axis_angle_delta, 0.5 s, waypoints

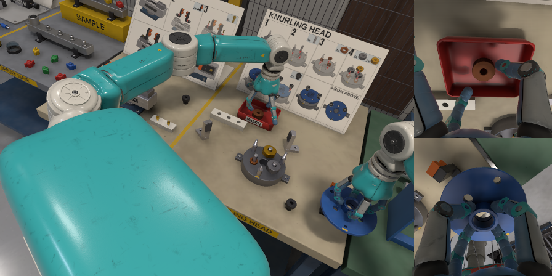R 459 -202 135, 0 -1 -100, -90 -44 1, 33, tips 0 -23 122, 24 0 123, 0 24 123, -23 0 122. L 629 211 48, 2 -1 -100, 94 -34 2, 50, tips 0 31 123, 98 0 106, 0 -32 124, -98 0 106. Base. Camera -79 -217 681, 52 47 -72, 76 -64 13

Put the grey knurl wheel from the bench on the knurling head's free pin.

right position: -0.1 0.0 0.1; rotation: 0.44 0.26 0.86 0.5; gripper: 1.9; thumb: 0.0 2.2 -1.1; index: -3.3 0.2 -2.1; middle: 0.0 -3.4 -2.1; ring: 3.3 0.2 -2.0
left position: -5.8 5.6 7.1; rotation: -0.35 0.84 -0.41 0.5; gripper: 5.0; index: -0.1 0.0 0.0; middle: 0.0 0.1 0.0; ring: 0.0 0.0 0.0
base: 0.0 0.0 0.0
